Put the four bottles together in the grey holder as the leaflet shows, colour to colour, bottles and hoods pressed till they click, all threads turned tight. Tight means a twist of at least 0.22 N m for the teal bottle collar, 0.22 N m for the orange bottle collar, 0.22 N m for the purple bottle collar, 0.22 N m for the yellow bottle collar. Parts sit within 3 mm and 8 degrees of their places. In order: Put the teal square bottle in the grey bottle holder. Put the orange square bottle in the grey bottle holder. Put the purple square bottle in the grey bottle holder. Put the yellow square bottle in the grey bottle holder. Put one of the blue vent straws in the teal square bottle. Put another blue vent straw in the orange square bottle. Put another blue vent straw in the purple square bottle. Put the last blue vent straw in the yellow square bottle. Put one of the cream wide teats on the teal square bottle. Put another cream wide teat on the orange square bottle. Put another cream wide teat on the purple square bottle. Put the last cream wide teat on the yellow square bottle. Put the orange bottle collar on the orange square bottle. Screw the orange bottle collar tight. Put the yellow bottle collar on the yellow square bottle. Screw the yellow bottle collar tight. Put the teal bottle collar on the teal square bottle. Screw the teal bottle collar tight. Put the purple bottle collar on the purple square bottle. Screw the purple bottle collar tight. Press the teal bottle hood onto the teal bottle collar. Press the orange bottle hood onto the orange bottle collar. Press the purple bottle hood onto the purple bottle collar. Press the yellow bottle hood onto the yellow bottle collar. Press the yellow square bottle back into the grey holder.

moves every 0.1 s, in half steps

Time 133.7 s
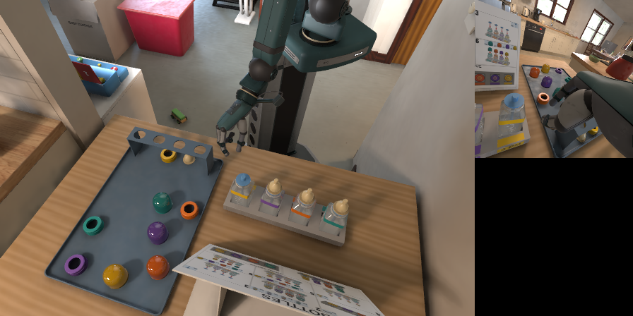C552 R496657379505591459412485456012t515528624i515566625m507543574e537532440

R453512550480528498500
R451512549480528498500
R451514549477528498500
R451514549477528498500
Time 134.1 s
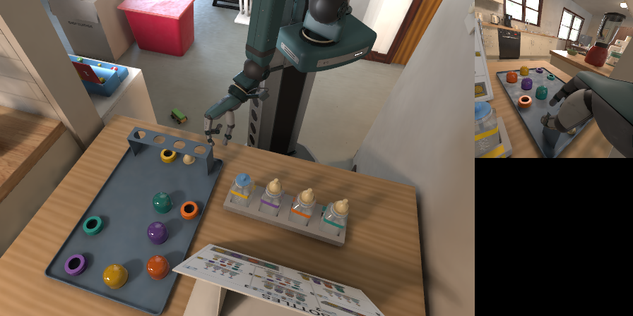C552 R486659389496583445404481479012t515528624i515566625m507543574e528537440

R450514551477528498500
R449516552476528500500
R448518554476528500500
R448528554477528501500
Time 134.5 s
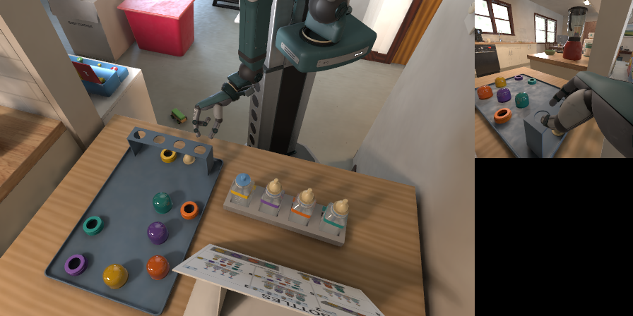C552 R475662399483572432402481503012t515528624i515566625m507543574e518544441

R449542552476526503500
R456560545476522503500
R466572535479518502500
R481568523484512501500
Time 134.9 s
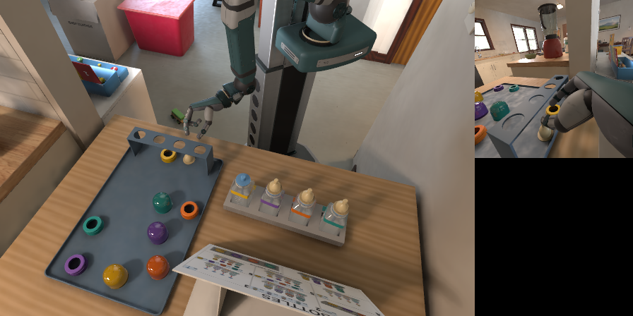C552 R465674408471559425404482523012t515528624i515566625m507543574e504563441

R492552514490506500500
R498526506
R498508503
R499500502500500500500
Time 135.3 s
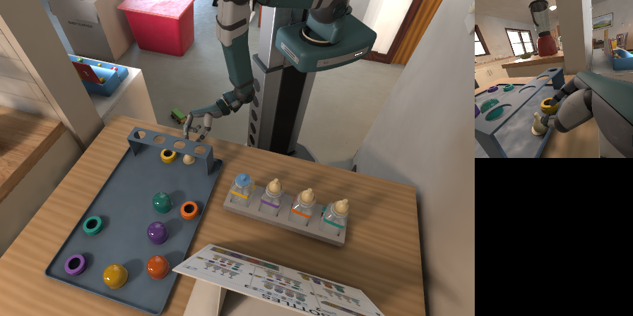C552 R464681409468555423405483527012t515528624i515566625m507543574e500572440

hold
R498502499
R495510487500498500500
R489520473500496500500
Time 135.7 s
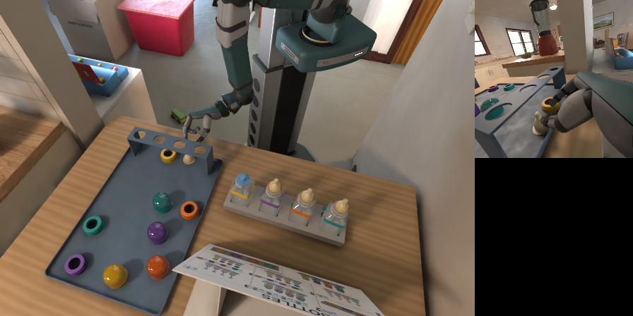C552 R463683407469555423405483526012t515528624i515566625m507543574e500573439

R487524466500496500500
R485524465500494500500
R489518473
R494510484500498500500t500504500i500495500
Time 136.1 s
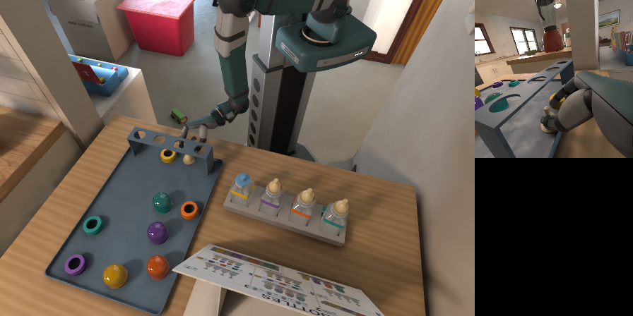C552 R460687401472555422404483523011t515528624i515566625m507543574e500577436

R497504493
Rt500504500i500495500
R500500500t500503500i501495500
Rt500503500i501495500
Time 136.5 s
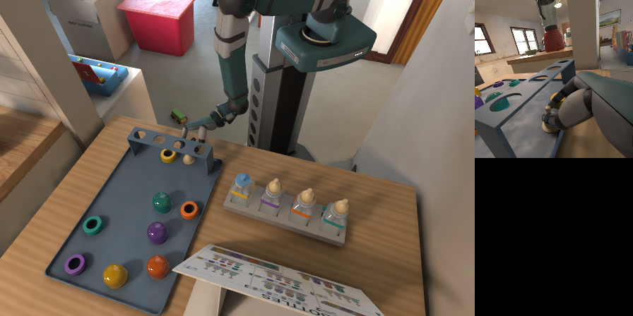C552 R460688400472555422404483522003t515533624i516559626m507543574e500578435

Rt500503500i501495500
Rt500504500i500494500
Rt500501500i500497499
Rt500505498i501494497m500500499
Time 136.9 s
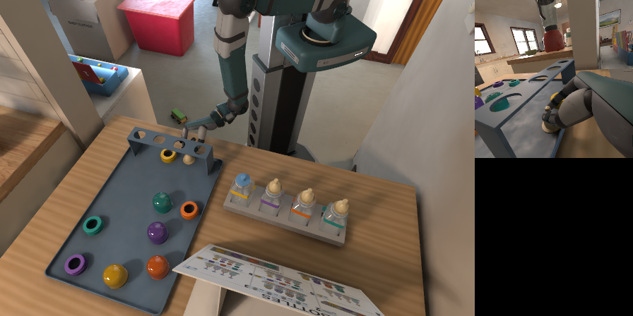C552 R460688400472555422404483522001t515534625i516556626m507543574e500578435

R500498500t501509497i502491496m500500497
R502482501t501510497
R503468509t501510497i501491497m500500497
R512476528500504500500m500500497
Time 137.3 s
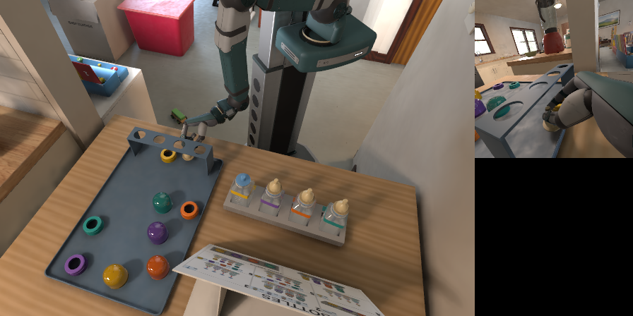C552 R461683402471555422404483523000t515535624i516555625m507543570e501574436

R518490544500506500500m500500497
R514488539500506500500m500500497
R509474526500504500500
R505448513m500500497
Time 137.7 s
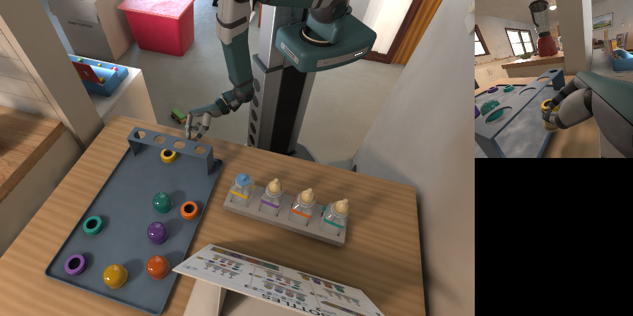C552 R463679409468556423405483527000t515535624i516555625m507543567e500570440

R502424504
R501410498m500500497
R506406492500498500500
R518420478500494500500
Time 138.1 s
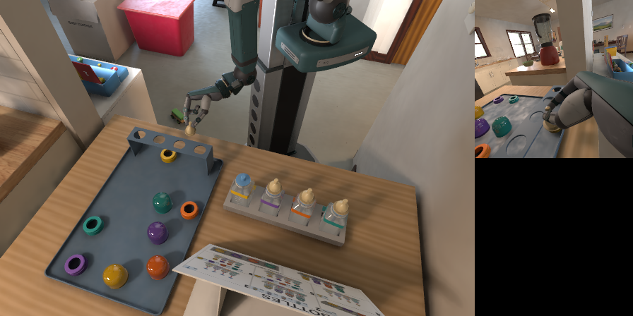C552 R464659409469555423405483526000t515535624i516555625m507544564e509551445

R531442463500488500500m500501499
R547464443500484500500
R559476426500478500500
R564482418499476502500
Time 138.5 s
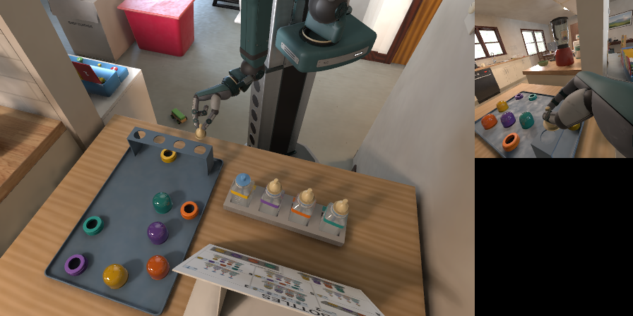C552 R475651395480556419402482513000t515536624i516555625m507544563e519542442

R568486416498476499500
R568486416498476499500
R570484414500474500500
R570484414500474500500
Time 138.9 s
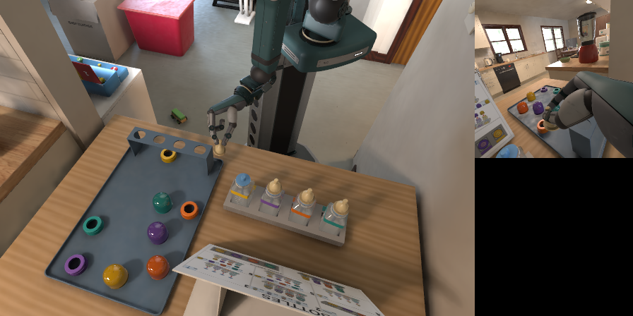C552 R491648377495556417402483494000t515536624i516555625m507545563e529540435

R568486416500476500500
R562490426500478500500
R554498437498482499500
R537514458498488499500
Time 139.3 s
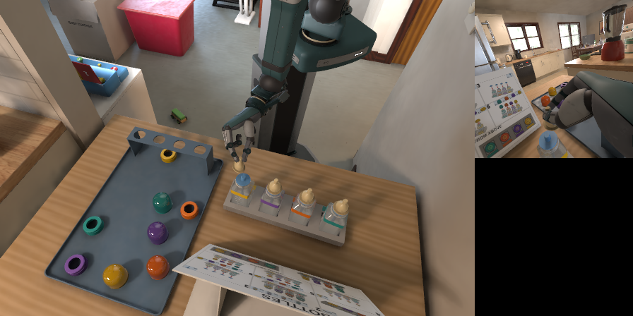C552 R503647363507555417403483481000t515536624i516555625m507545563e536539430

R522524476500494500500
R510518490
hold
R502500501500500500500
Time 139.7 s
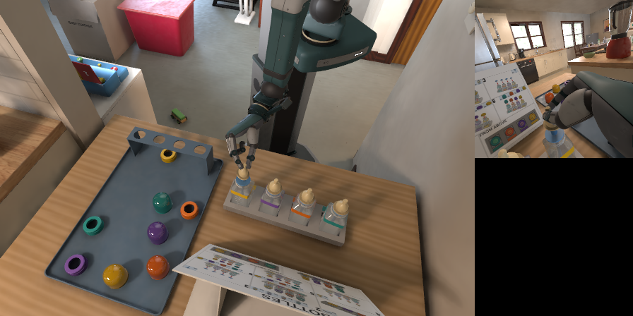C552 R505650361508555417404483479000t515536624i516555625m507545563e536542426

R500500500
R500502500
R500508500500502493500
R500514500502504487500
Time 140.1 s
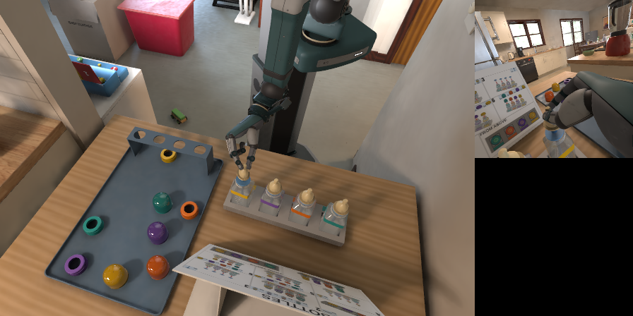C552 R505651361510555417403486480000t515536624i516555625m507545563e536542426

R500524500
R499532502501502496500t501507498i501494498
R499522502t500502499i500498499
R500508500500500500500t500499500i500501500
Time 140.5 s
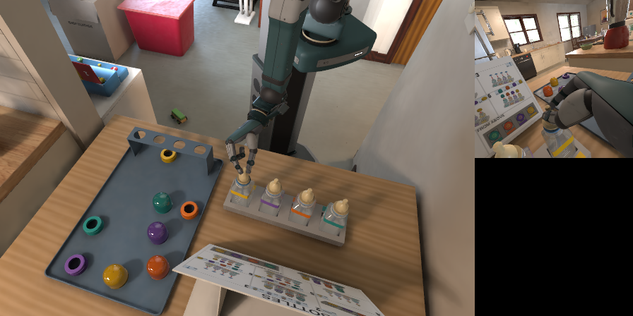C552 R505656361511555417402490481000t516535624i516555625m507545563e534546424

Rt499497500i499503500
R500500500t499495500i499505500
Rt499492500i499510500m500500502
Rt500495500i499508500m500499507
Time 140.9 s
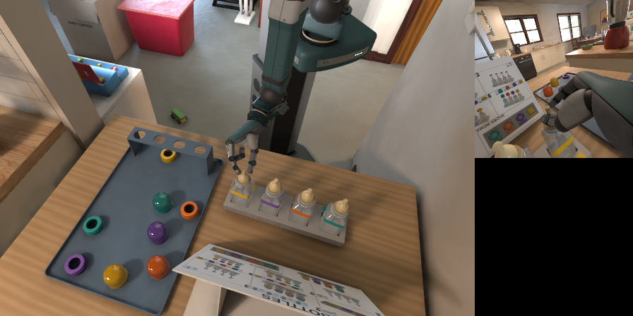C552 R505656361511555417403489480010t515528624i515563625m507544564e534546423

Rt500498500m500499505
hold
Rm499499504
hold
hold
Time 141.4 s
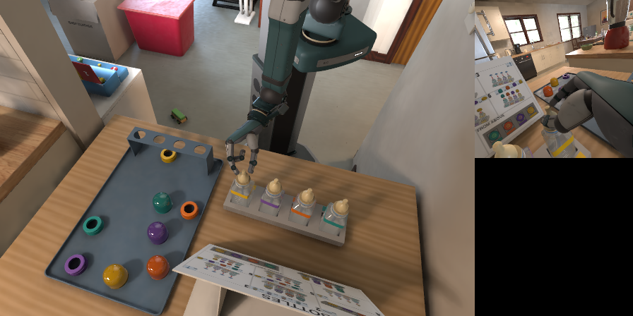C552 R505656361510555417403489480012t515528624i515566625m506542571e534546423

R500484500m500500502
R500468500m500501502
R500460500
R500462500
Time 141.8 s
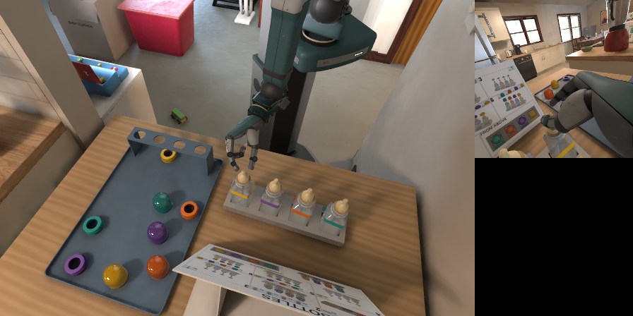C552 R505651361510555417403489481012t515528624i515566625m506543573e537541427

R500476500m500501501
hold
hold
hold
Rt500499501i500502501m500500501
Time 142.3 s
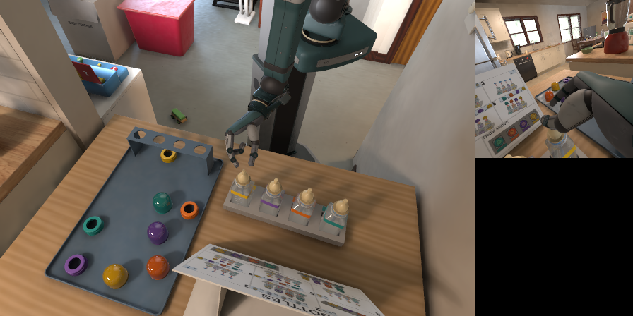C552 R505648361510555417403489481012t515528624i515566625m506543574e538539429

Rt500491502i500511502m500500508
Rt500477502i502525502m498513533
Rt500467499i502531499m497542547
Rt500470497i505526497m497554539
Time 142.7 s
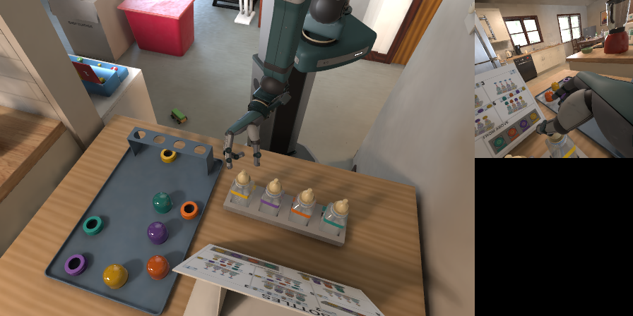C552 R505648361510555417403489480052t515507626i516591627m504556609e538539429

Ri505515497m500544517
Rm501526502
Rm501513499
hold
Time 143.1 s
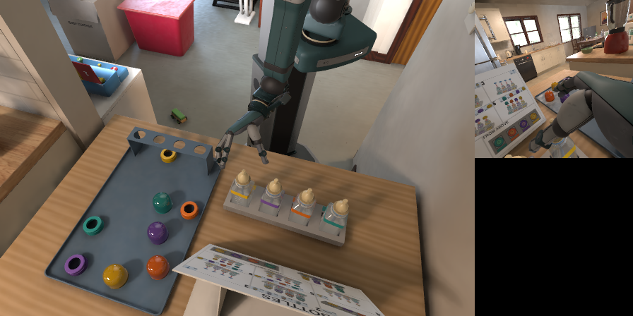C552 R505648361510555417403489480096t515489623i521605624m504604625e538539429

R500496500t500510501i500495501m500493500
R496476499503500502500t500516501i500488501m500488500
R488460496505500503500t500515501i500486501m500488500
R474468492511500505500t500505500i500489500m500490500
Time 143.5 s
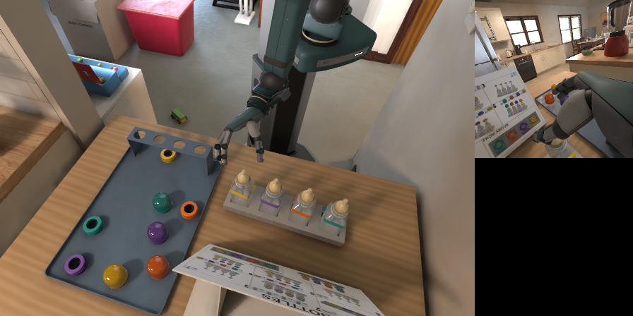C552 R504643360510557418403488480076t515503624i521594626m504595625e540535433

R460490487517498507500t500503500i500496500m500495500
R447508482523498509500i500501500m500500501
R437520483528494512500t500507500i500499500m500501500
R437522483532492513500t500501500m500498500
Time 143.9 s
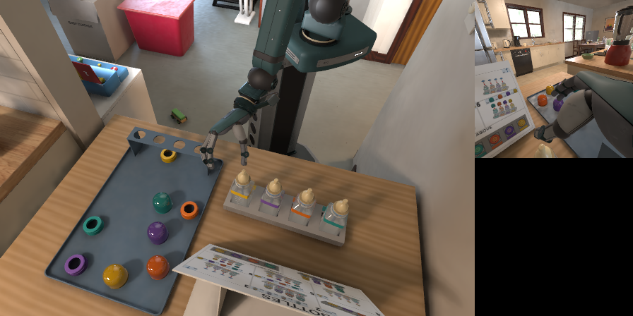C552 R493644357507570429404485475069t515506624i521590626m504591626e538535435

R439522482535488512500t500503500
R441520483535486512500t500498500
R443520484531486512500
R443520484532486510500
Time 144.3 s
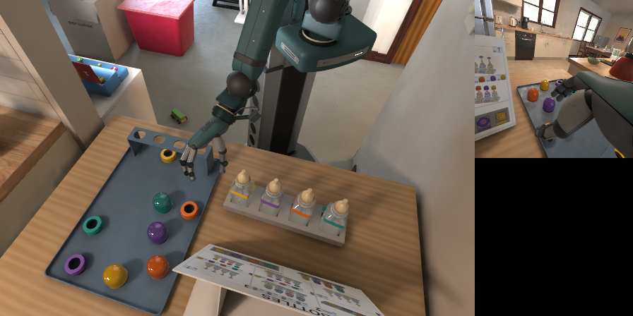C552 R480650354506587450409485462066t515507624i521588626m504588626e533538433

R445522484533484508500
R450530484530482509500
R454540485529480508500
R465554488530478506500
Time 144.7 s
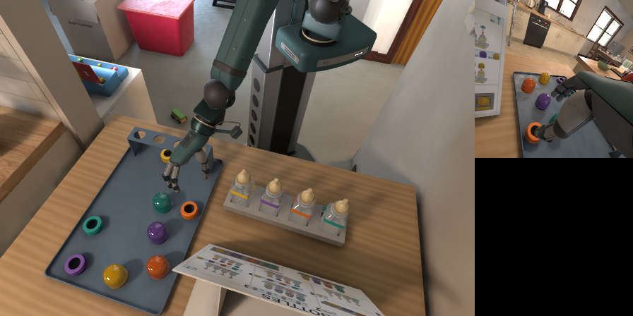C552 R469657351506596473416491447067t515506624i521588626m504588626e527546429

R475564490528478505500
R483578493524478504500
R491584496519482504500
R497574498510490502500
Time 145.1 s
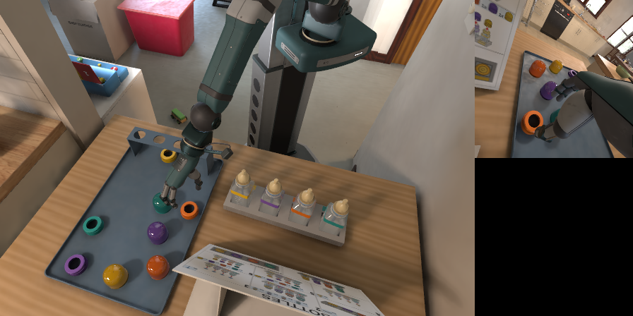C552 R465674350506600493426500433067t515506624i521588626m504588626e521559422

R500552500
R502526501499500502500
R500508500
hold
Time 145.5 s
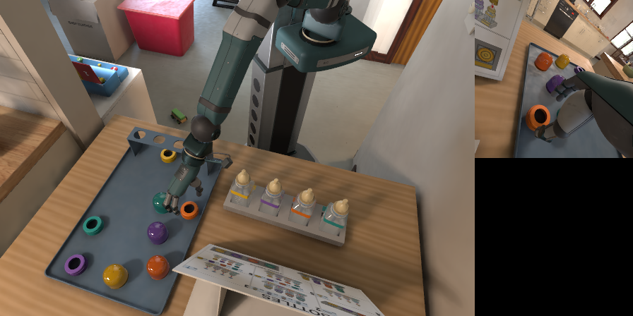C552 R465682350506600494427500432067t515506624i521588626m504588626e520564420

hold
R499524502
R499550502t500504500i500496500m500495500
R500554500
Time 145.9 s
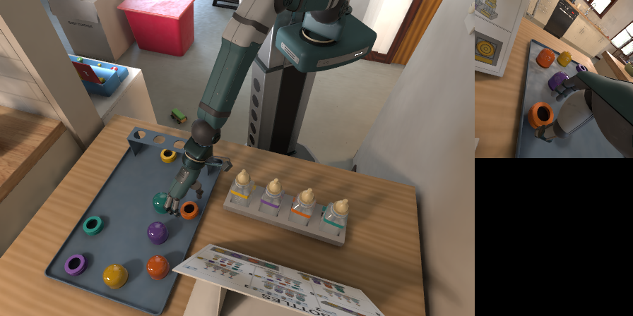C552 R465687350506600494427500432065t515507624i521587626m504587626e518568419

R500544500t500504500m500495500
R502526501t500504500i500496500m500495500
Rt500504500i500496500m500495500
Rt500504500i500496500m500495500
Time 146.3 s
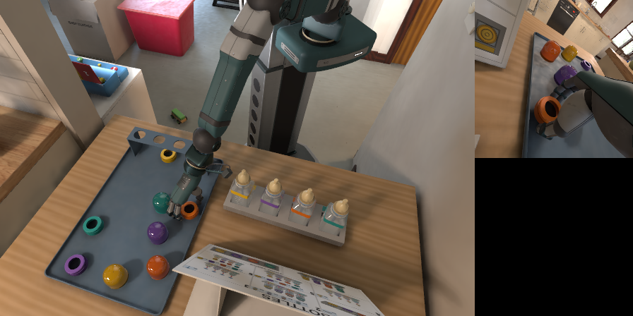C552 R465693350506600494427500432054t515512624i521582626m504581626e517573417

Rt500504500i500496500m500495500
Rt500504500i500495500m500495500
Rt500499500i500495500m500499500
R500496500t500504499i500498499m500499499
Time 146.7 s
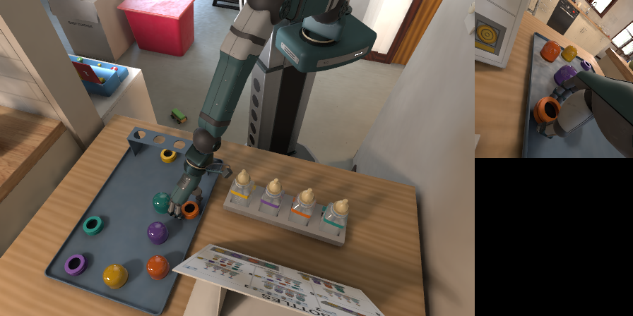C552 R465693350505600494427500432050t515512625i521578626m504577626e517573417

R503474500t501511499i500495499m500497499
R508448496500498500500t501518498i500492499m500495499
R521426490500496500500i500491499
R536414484500494500500t501516498i499489499m500493499
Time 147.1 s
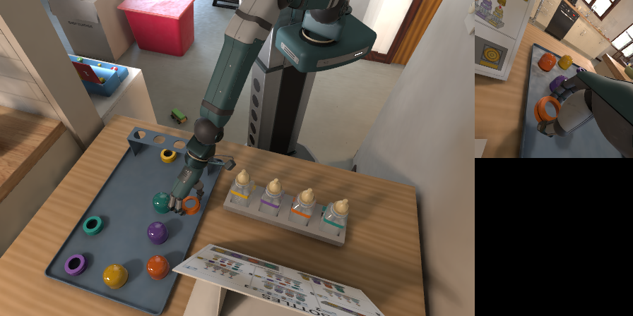C552 R468680348505600494428499430047t515516624i521578625m504577625e520565419

R552418475501490498500m500492498
R566430468501488498500
R579444467500486500500
R587450466500484500500
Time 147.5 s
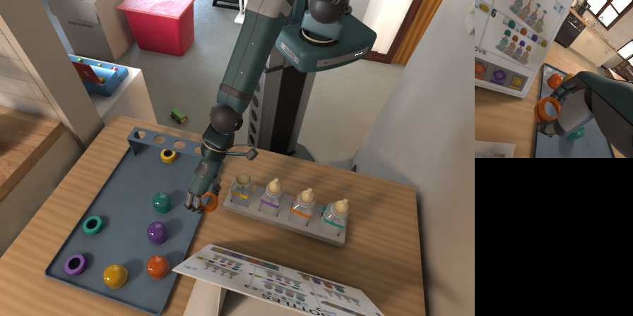C552 R483666342506600495436500424047t515515625i521578626m504576625e530552421

R591454471501484498500
R594456478501484498500
R597456487500484500500
R597458494500484500500
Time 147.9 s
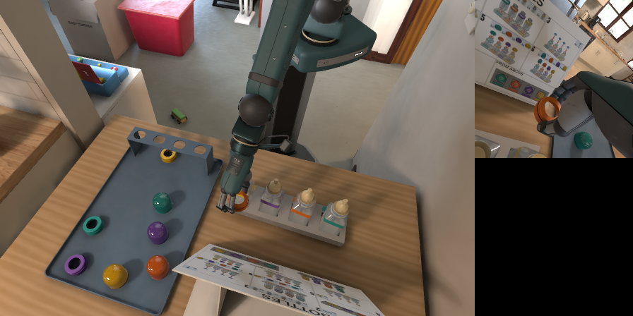C552 R504656338506600495446500416047t515515625i521578626m504576625e540543423

R598458500501484498500
R598460503501484498500
R599462508500484500500
R600462514500484500500
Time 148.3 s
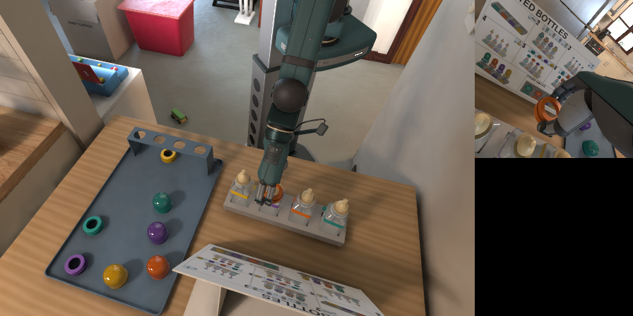C552 R524647340507600496456499410047t515515625i521578626m504576625e551535428

R599464515501484498500
R598472517501484498500
R585490515501484498500t500517497m501494499
R567510513501488498500
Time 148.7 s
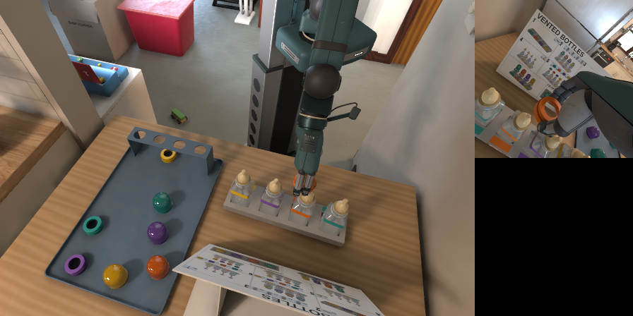C552 R543643344507600497467500405047t515515625i521578626m504577625e559529434

R541528507501492498500
R522534503
R510522500
hold
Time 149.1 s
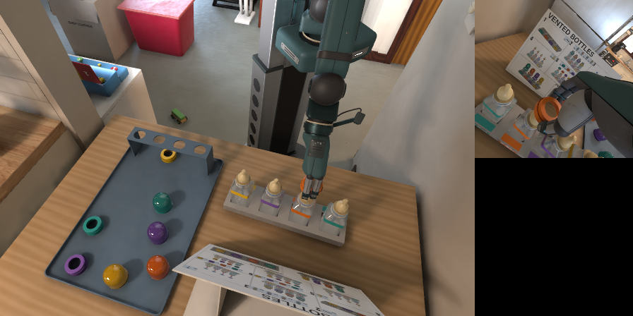C552 R547648345508600498470500405047t515515624i521578626m504577626e560530432

hold
hold
R500522500
R500544500501502498500
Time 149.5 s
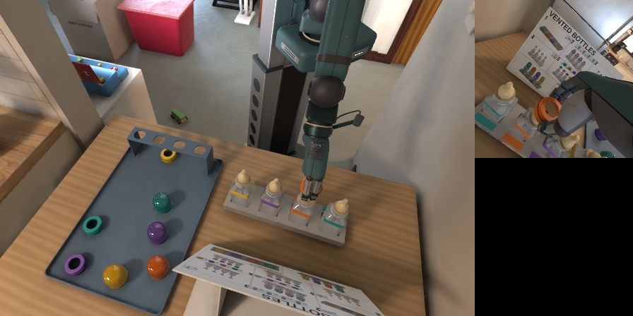C552 R548652345508600498469501405047t515515624i521578626m504577626e560531430

R500556497
R498560499
R500550500
R500534500
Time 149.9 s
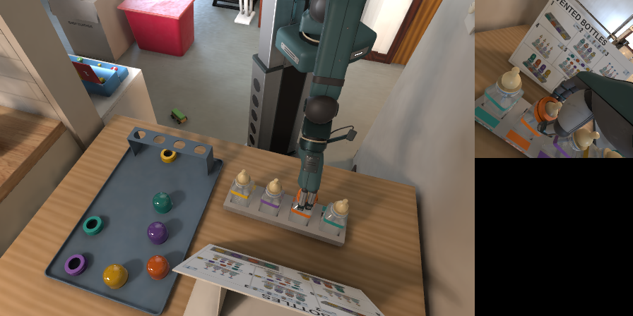C552 R548663344509600499469501405047t515515624i521578626m504577626e558537423

R500518500
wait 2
Rt501512499i500492499m500495499
Rt500504500i500497500m500498500
Rt500499500i500501500m500501500
Rt500497500i500503500m500503500
Rt500495500i500505500m500505500
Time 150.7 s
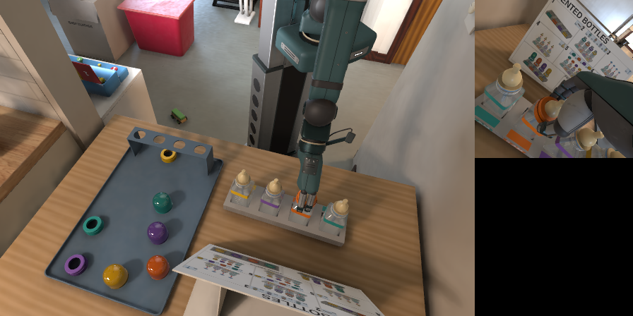C552 R547664344508600498469501405051t515513625i521580626m504579626e558538421

Rt500495500i500505500m500506500
Rt500498500i500503500m500504500
hold
R500500500500496503500i500499500
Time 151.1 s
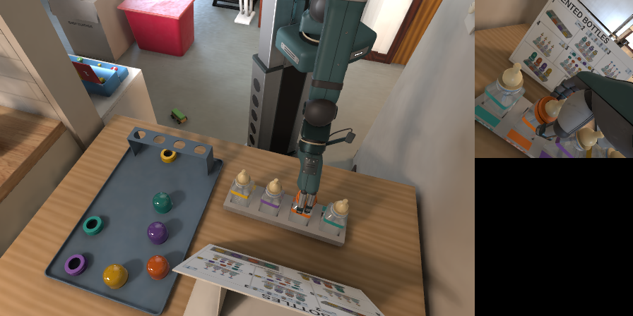C552 R547665344508600498469501405059t515510625i521584626m504584626e558538421

R503500500502480514500
R506500499503462527500
R509502501502440543500
R512502504499424558500
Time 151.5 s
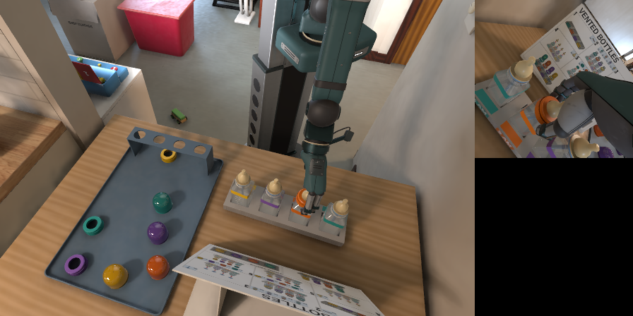C552 R548665345489599500497499400059t515510625i521583626m504584626e559538421

R513504506489420565500
R510506510480424567500t501503500i500497500m500496500
R508506510477442557500t501504500i500499500m500498500
R505506506480464540500i500496500m500495500
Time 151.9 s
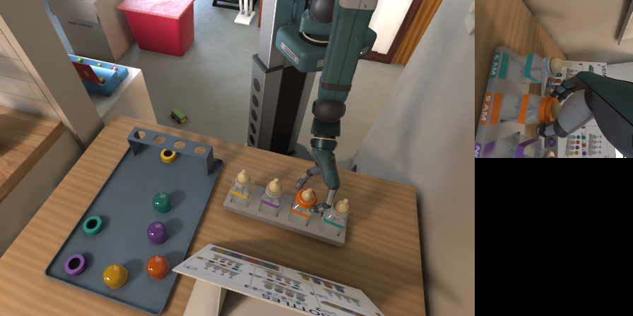C552 R549665345450582471549500413055t515512625i521582626m504582626e562539419

R500502500497494505500t500501500i500499500m500499500
R495500497514524473500t500504499i500496499m500497499
R490496493522550447500t500509499i500494499m500496499
R490494490523572433500t500510499i500493499
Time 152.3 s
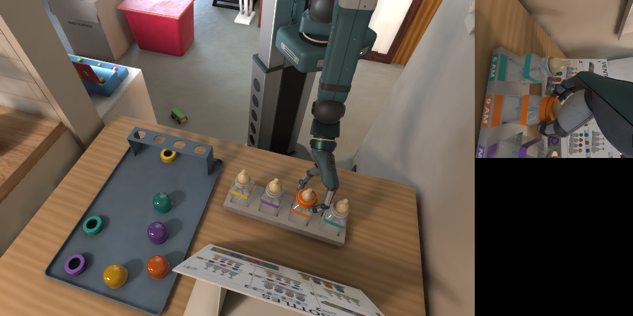C552 R548666345460590483537498407049t515516624i521580625m504580625e561539420

R489494492514584427500i499493499m500496499
R488496496504588432500t501510499i499492499m500495499
R489498502490590434500
R488500506479590436500t502509499
